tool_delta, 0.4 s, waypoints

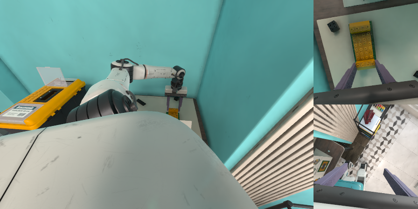R 303 188 -145, 0 100 0, 29 0 -96, 128. L 113 525 585, -1 100 -1, -99 -1 11, 63. Base. Head 73 40. Camera 607, 0 64 77, 100 0 0

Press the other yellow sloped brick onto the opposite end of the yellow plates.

R500500500 L501500515500500500490 B500500500
